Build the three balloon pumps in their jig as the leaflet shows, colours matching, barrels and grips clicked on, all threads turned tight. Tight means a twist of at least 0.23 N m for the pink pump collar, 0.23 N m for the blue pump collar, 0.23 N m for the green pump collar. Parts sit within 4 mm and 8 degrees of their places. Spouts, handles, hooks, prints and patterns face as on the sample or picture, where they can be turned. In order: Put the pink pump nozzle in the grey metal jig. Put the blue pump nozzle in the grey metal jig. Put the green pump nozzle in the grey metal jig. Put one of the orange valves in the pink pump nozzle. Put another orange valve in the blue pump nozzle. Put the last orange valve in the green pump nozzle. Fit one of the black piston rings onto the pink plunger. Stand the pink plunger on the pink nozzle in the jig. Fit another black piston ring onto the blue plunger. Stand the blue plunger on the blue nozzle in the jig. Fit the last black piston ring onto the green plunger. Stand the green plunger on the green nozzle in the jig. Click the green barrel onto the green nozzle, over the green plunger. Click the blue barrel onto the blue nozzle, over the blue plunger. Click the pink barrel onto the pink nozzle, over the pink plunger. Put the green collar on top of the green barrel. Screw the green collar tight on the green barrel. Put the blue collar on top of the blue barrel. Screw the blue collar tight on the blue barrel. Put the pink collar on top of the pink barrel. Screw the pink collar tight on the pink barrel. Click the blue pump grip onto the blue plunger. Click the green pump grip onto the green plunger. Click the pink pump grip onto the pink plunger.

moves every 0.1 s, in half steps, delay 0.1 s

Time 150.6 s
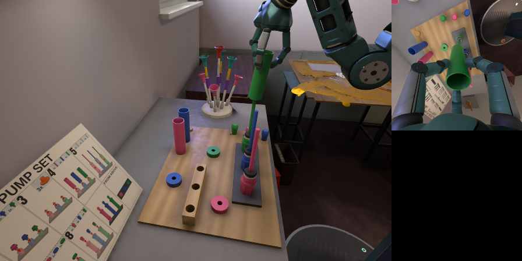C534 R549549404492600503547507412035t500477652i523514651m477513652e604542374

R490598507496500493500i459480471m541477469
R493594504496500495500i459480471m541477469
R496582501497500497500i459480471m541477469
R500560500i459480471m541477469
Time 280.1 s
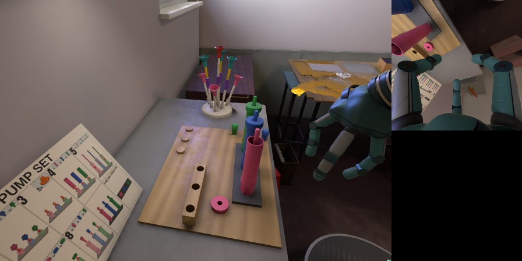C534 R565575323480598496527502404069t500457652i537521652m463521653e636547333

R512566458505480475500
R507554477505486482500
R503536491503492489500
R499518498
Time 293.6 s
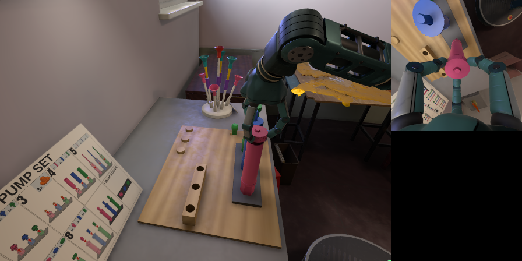C534 R538576358501600500534499406044t500470652i527516652m475515652e608530344

R500520500500464500500t500511496i487489494m513494495
R500516500498464501500t500510497i487490495m512494496
R500508500500464500500t500509497i488490495m511495496
R500502500501466502500i489491495m511495496
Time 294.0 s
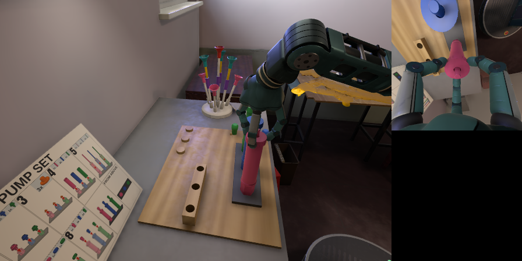C534 R538580358501600500558499419045t500469652i528516652m474515652e612534345

R500500500501468502500i489491495m510495496
R500500500501468502500t500509497i489491495
R500500500501468502500i489491496m510495497
R502500499498452501500t500508497i490491496m510495497
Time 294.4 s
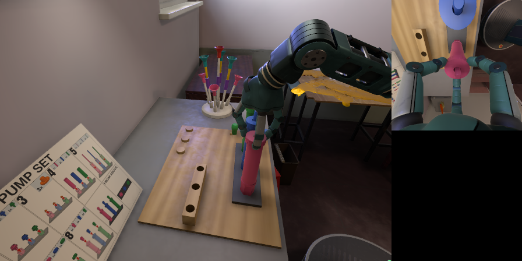C534 R538580358500600501578500438045t500469652i528516652m474515652e616537347

R502500499498426501500i490491496m510496497
R500502500500430500500i490491496m510496497
R500506500501462497500i490491496m509496497
R501510502499496498500i490491496m509496497
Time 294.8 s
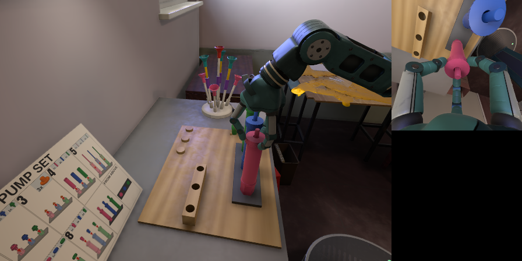C534 R538580357500600500597500475045t500469652i528516652m474515652e619539349

R501506502499518503500i490491496m509496497
R503504501501544502500i490491496m509496497
R502504499500574500500i489491495m509496497
R502504499500596500500i490491495m509496497
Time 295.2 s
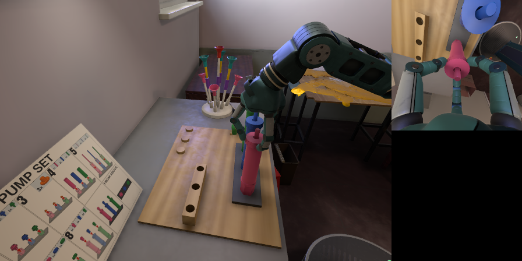C534 R538581358500600500589500455045t500469652i528516652m474515652e619539349

R500504500500604500500i490491496m509496497
R500504500502604499500i490491496m509496497
R500502500502604499500i490491496m509496497
R500502500501604497500i490491496
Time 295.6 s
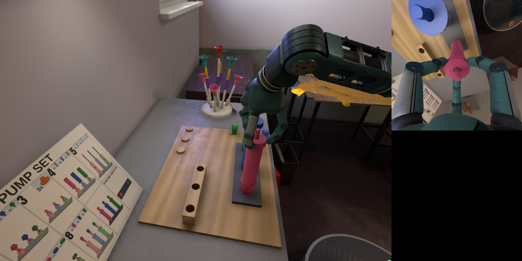C534 R538581358499600500525500403045t500469652i528516651m474515652e609531344

R500502500499604498500i490491496
R500502500500594500500i490491496
R501502502502580499500i490491496
R498502501499572498500i490491497
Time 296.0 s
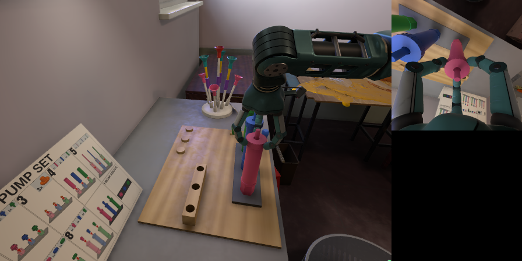C534 R538581358499600500457500410045t500469652i528516651m474515652e597516344

R500502500499554498500i490491497
R503502501500526500500i490491496
R503500501500506500500i490491496
R502502499i490491496
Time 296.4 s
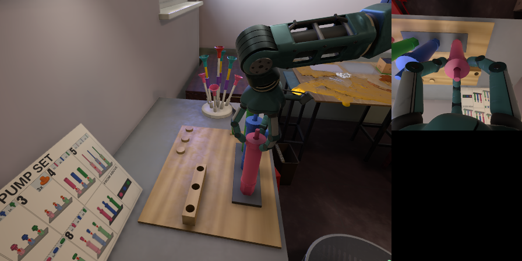C534 R538581358499600500436500423045t500469652i528516652m474515652e591507345

Ri490491496
Ri490491496
Ri490491496
R500500500500498500500t500504499i495495498m505498499
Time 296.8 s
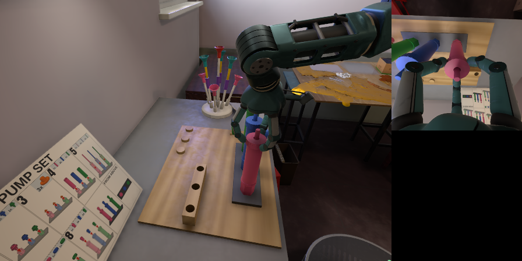C534 R538581358500600500436500423045t500469652i528516652m474515652e591507345

R500498500500496500500t500499500i499500500m501500500
R502498499500492500500i501500500m499500500
R502498499502488499500t500499500i501501500m499501500
R500500500500468500500t500498500i502501500m498501500
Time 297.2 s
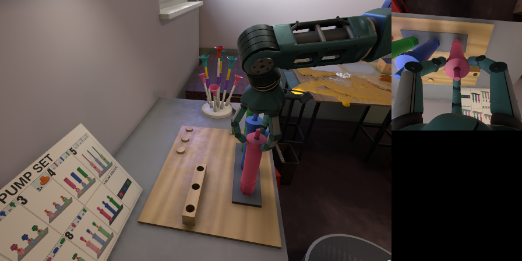C534 R539581358500600500440500420049t500467652i529517652m473516652e593510345

R498500501500432500500t500498500i502501500m498501500
R500500500500408500500t500498500
R502500499500400500500m498501500
R503500501500396500500t500499500m498501500
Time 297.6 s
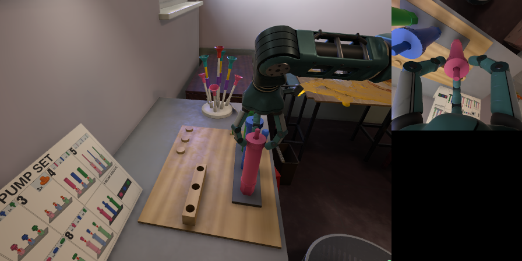C534 R538581357500600499497499400053t500465652i531518652m471517652e604525344

R503500501502396499500t500499500m498501500
R501500502502396499500t500499500
R501500502500396500500
R501500502500396500500
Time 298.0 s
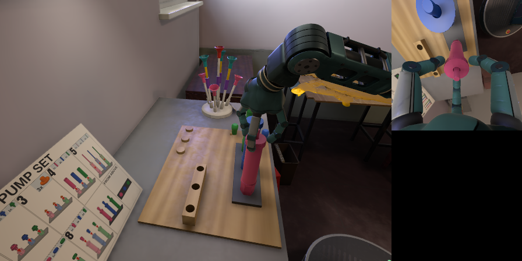C534 R538581358501600500569500427055t500464652i531518652m469518652e615536346

R500500500500398500500
R500500500501416502500
R501500502501456502500
hold
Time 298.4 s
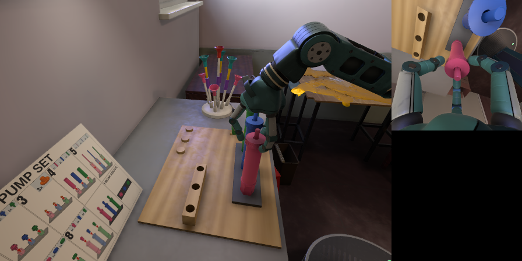C534 R538581358500600501597501475055t500464652i531518652m469518652e619539349

hold
R500500500
R500500500500504500500t500504500i496498500m504498500
R500500500500508500500
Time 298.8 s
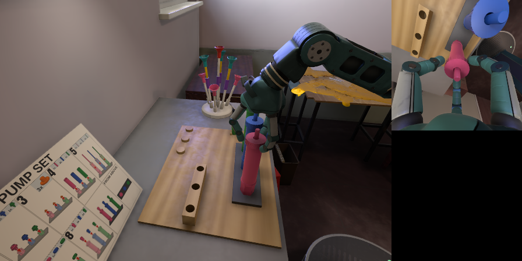C534 R538581358500600501597501476055t500464652i531518652m469518652e620539350

R500500500499528498500t500504500m504498500
R500500500497566499500t500504500i496498500m504498500
R500502500500596500500t500501500i499499500m502499500
R499502498502604499500t500504499i495497498m506497498
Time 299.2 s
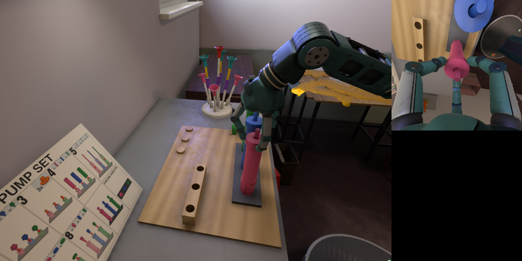C534 R538581358500600500577500437048t500468653i528516652m472516653e616537347

R499500498500606500500t500507498i491495497m510494496
R500500500501604502500t500509497i489494496m511493495
R498500501500604500500m511494496
R498500501500606500500
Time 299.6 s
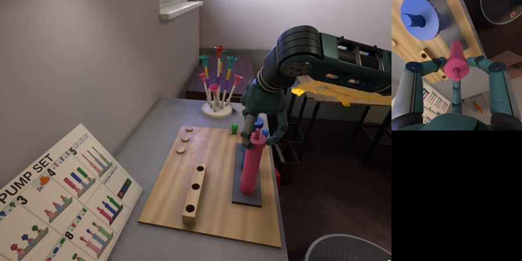C534 R539581358500600500520500402046t500469652i527515652m473516652e609531344

R500498500500600500500
R500498500500586500500
R498500501500574500500
R500498500500556500500
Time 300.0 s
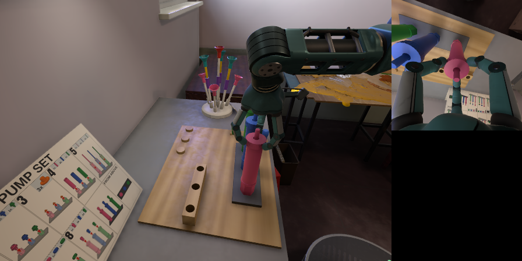C534 R538581358500600500446500416046t500469652i527515652m473516652e594512345

R502498499500528500500
R500498500500508500500
hold
hold
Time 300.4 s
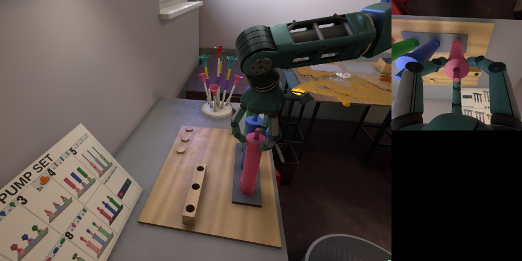C534 R538581358500600500436500423046t500469652i527515652m473516652e591506345

hold
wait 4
R500498500500498500500t500504498i495497498m506497498
R500498500500494500500t500501500i499500500m501500500
R500498500500490500500t500499500i501500500m499500500
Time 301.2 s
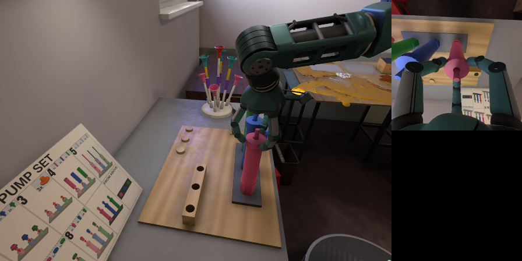C534 R538581358500600500437500423046t500468652i527516652m473516652e591507345

R503498501500482500500t500499500i501501500m499501500
R500498500500450500500t500498500i502501500m498501500
R502500499500418500500t500498500
R502500499500404500500
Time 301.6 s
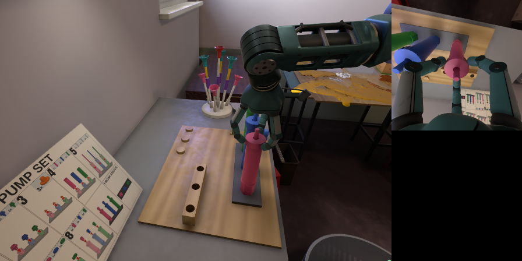C534 R538581358500600500454500411050t500466652i529517652m471517652e595514344

R502500499500398500500
R500500500500396500500i501501500m499501500
R503500501500396500500t500499500
R501500502501398502500
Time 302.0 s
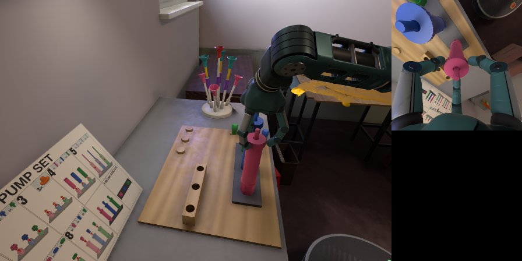C534 R538581357500600500527500404053t500465652i530517652m470517652e608530344

R501500502501398502500
R503500501500396500500
R501500502500400500500
R499500503501436502500i501500500
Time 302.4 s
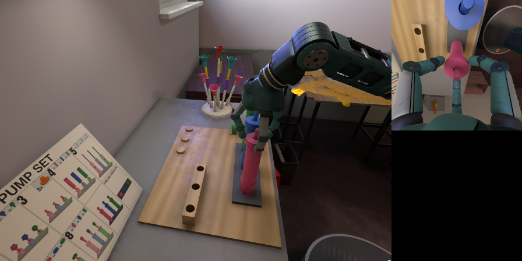C534 R539581358500600500587500450055t500464652i531518652m469518653e618538348

R500500500500476500500
hold
hold
R500500500
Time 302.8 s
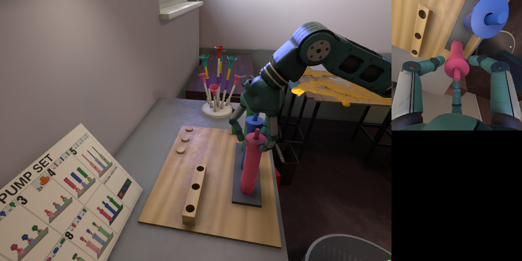C534 R538581358500600500597500477055t500464652i531518652m469518653e619539350

hold
R501500502
R501502502
hold
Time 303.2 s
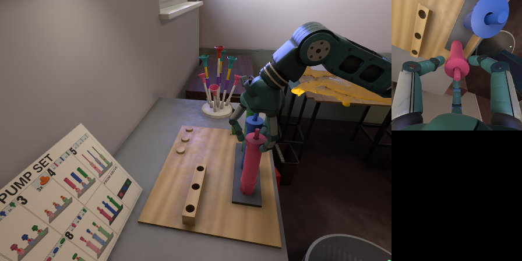C534 R538581358500600500597500477055t500464652i531518652m469518653e619539350

hold
hold
R500500500500506500500t500505500i496498500m504497500
R500500500500518500500
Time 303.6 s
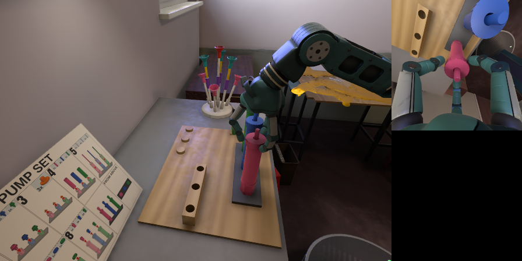C534 R538581358500600500597500476055t500464652i531518652m469518653e619539350

R502500499500552500500t500505500i496498500
R502502499500586500500t500502500i496498500m501499500
R499502498500602500500t500502499i497498499m504498499
R497500499502604499500t500506498i493496498m508495497
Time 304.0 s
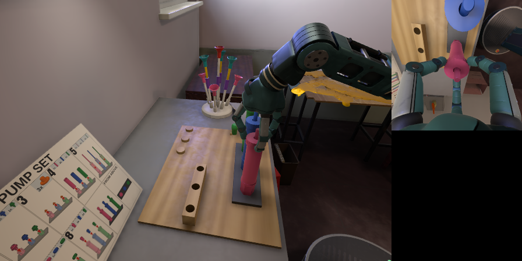C534 R539581358500600500576500435048t500468653i528516653m472516653e618538347

R497500499502604499500t500509497i490494496m512493495
R498500501500606500500t500509497i489494496
R498500501501606502500
R500498500501602502500
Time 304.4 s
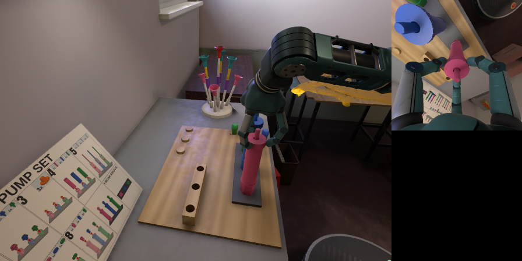C534 R539581358500600500507500400046t500469652i527516652m473515652e607529344

R500498500500590500500
R498498501500578500500
R498498501500566500500
R501498502500540500500
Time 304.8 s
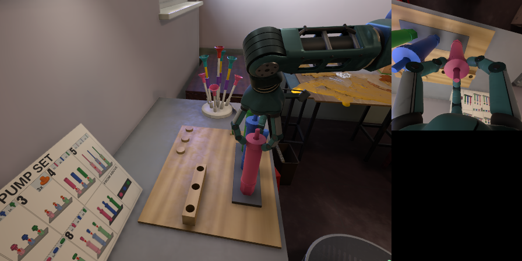C534 R538581358500600500446500416046t500469652i527516652m473515652e595514344

R503498501500514500500
hold
hold
R500500500500498500500t500506498i492495497m508495497
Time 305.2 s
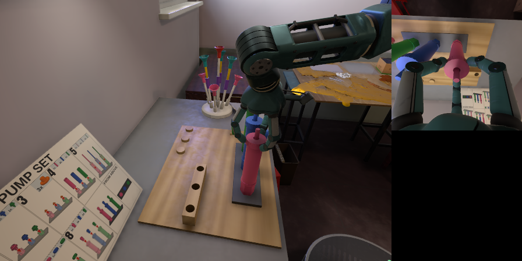C534 R539581358500600500436500423046t500469652i527516652m473515652e591507345

R500500500500494500500t500502499i497498499m503498499
R500498500500490500500t500499500i501500500m499500500
R500498500500482500500t500499500i501501500m499501500
R500500500500450500500t500498500i502501500m498501500
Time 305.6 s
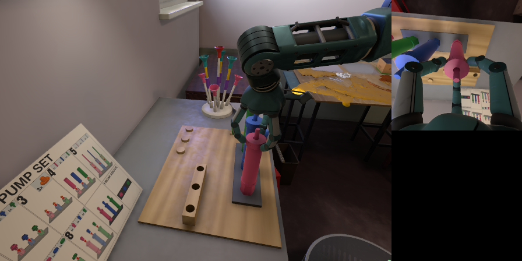C534 R538581358500600500441500419048t500468652i528516652m472516652e592509345

R500500500500418500500t500498500i502501500m498501500
R502500499500402500500
R502500499500398500500
R503500501500396500500t500499500
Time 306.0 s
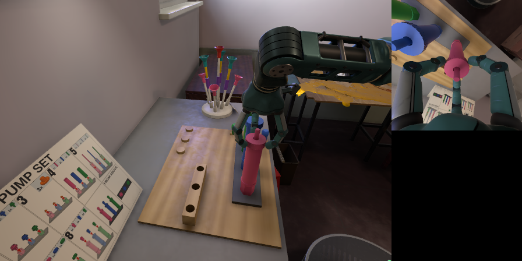C534 R538581358500600500498500400053t500465652i530517652m470517652e602523344

R501500502500396500500m499501500
R501500502501398502500t500499500i501500500
R500500500501398502500
R502500499500396500500
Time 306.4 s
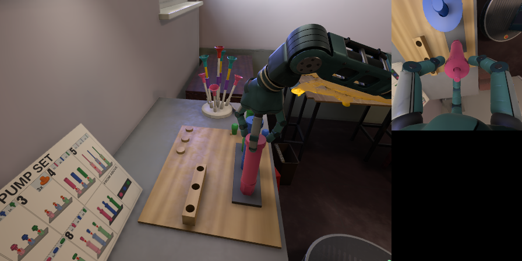C534 R538581358500600500568500427054t500464652i531518652m469518652e614535346

R501500502500402500500
R501500502501436502500
R501500502500476500500
R500500500500496500500
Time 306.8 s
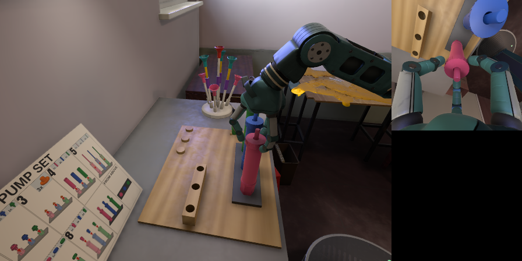C534 R538581358499600500597501476055t500464652i531518652m469518652e620539350

hold
Rt500502500i498499500m502499500
R500502500500506500500t500504500i496498500m504498500
R501502502500516500500t500504500
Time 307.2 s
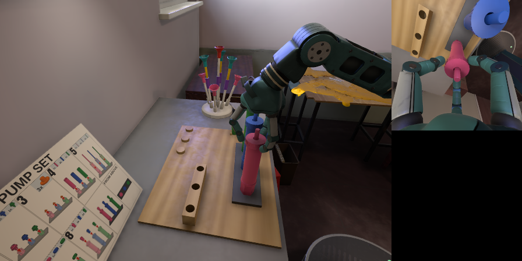C534 R538581358499600501597501476053t500465652i530517652m470518652e620539350

R501500502499548498500t500504500i496498500m504498500
R502500499499582498500t500499500i500500501m501499500
R499502498500600500500t500503499i496498499m504498499
R499500498500604500500t500506498i491495497m508495497
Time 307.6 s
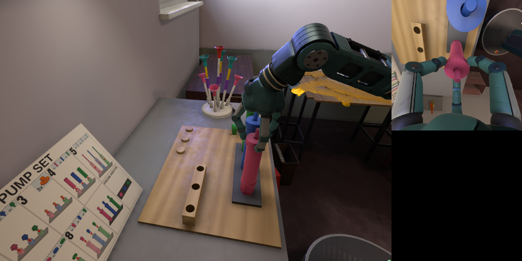C534 R539581358500600500578500437049t500467652i528516653m472516653e618538347

R499500498500606500500t500510497i488493495m511494496
R498500501502606499500
R498498501502606499500i490494496
R498498501500604500500
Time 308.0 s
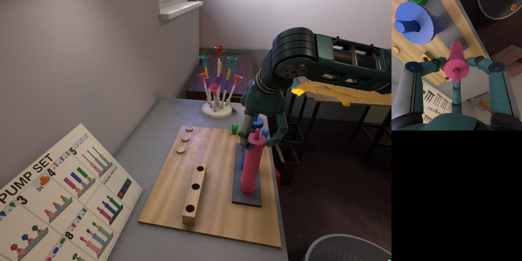C534 R539582358500600500509500400046t500468652i527515652m473516652e608529344

R498498501501590502500
R500498500500576500500
R500498500500568500500
R501498502500546500500
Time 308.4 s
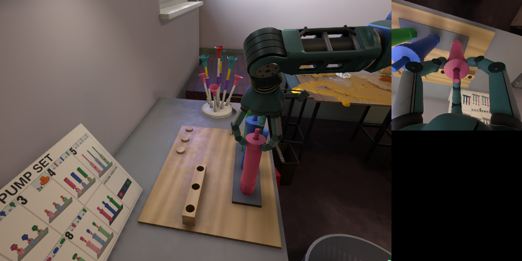C534 R538582358500600500447500415046t500468652i527515652m473516652e596515344

hold
hold
R502498499500500500500
hold
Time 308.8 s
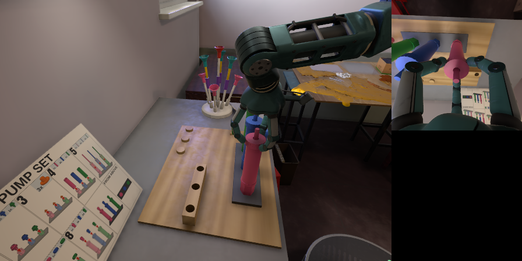C534 R538582358500600500436500423046t500468652i527515652m473516652e591506345

hold
R500498500500496500500t500507498i492495497m508494497
R500498500500494500500t500503499i497498499m504498499
R500500500500490500500t500499500i501500500m499500500
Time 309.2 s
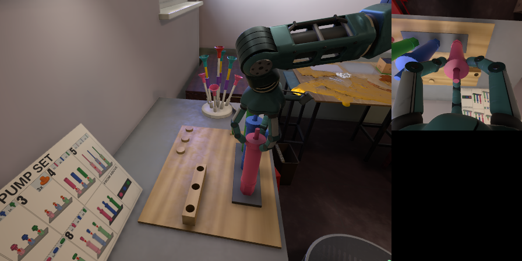C534 R538582358500600500437500422046t500468652i527515652m473516652e591507345

R500500500500482500500t500499500
R500498500500456500500t500498500i501501500m498501500
R502500499500430500500t500498500i502501500m498501500
R502500499500412500500
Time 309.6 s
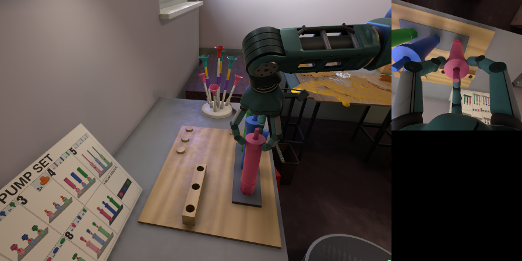C534 R538581358500600500458500409050t500466652i528516652m471517652e595514345

R502500499500402500500
R502500499500398500500i501501500m499501500
R503500501500396500500
R501500502500396500500t500499500i501501500
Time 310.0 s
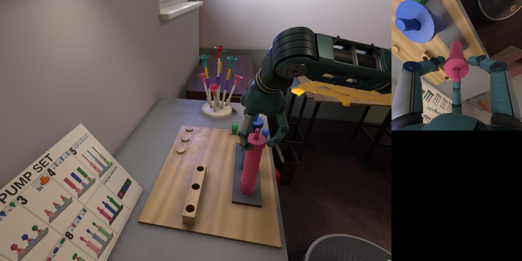C534 R538581357500600500530500405053t500465652i530517652m470517652e608529344

R501500502500398500500
R501500502500398500500
R501500502500398500500
R501500502501422502500
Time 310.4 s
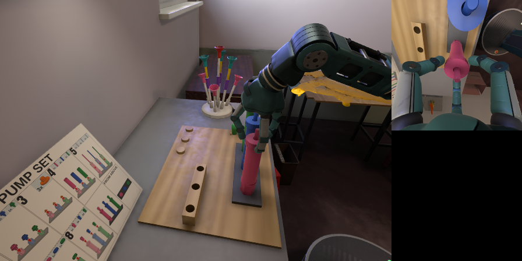C534 R539581358501600500592499461055t500464652i531518652m469518652e619539349

R501500502501464502500
R500500500
hold
hold
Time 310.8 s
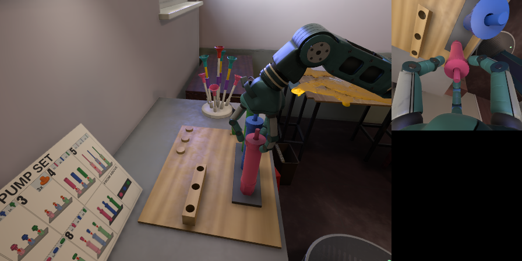C534 R538581358500600501597500477055t500464652i531518652m469518652e620539350

hold
R503502501500506500500t500503500i497498500m503498500
R503502501500518500500t500505500i496498500m504498500
R500502500500552500500i496498500m504498500
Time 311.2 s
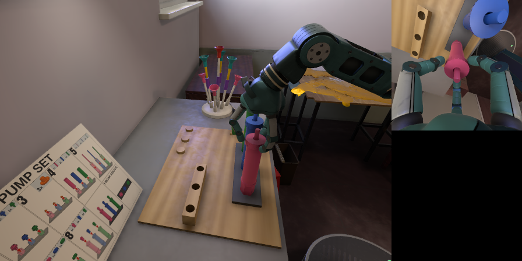C534 R539582358500600501596500473052t500465652i530517652m470517652e620539350

R499500498500586500500t500505500i496498500m504498500
R499500498500602500500t500501500i499499500m501499500
R498500501500604500500t500504499i495497498m506497498
R498500501500606500500t500507497i490494496m510494496
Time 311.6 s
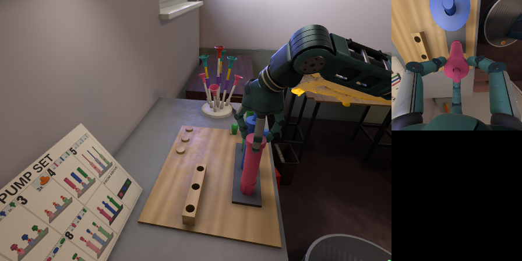C534 R539582358500600500562500422048t500468653i528516653m472516653e616536346

R500500500500606500500t500509497i489493496m512493496
R498500501500604500500
R498498501500602500500
R500498500502588499500
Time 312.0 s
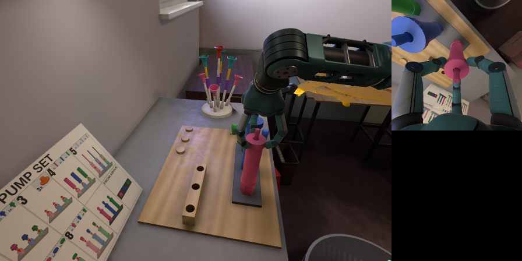C534 R538582358500600500488500401046t500469652i527516652m473516652e604526344

R500498500500574500500
R498498501500564500500
R501498502500542500500
R503498501500518500500
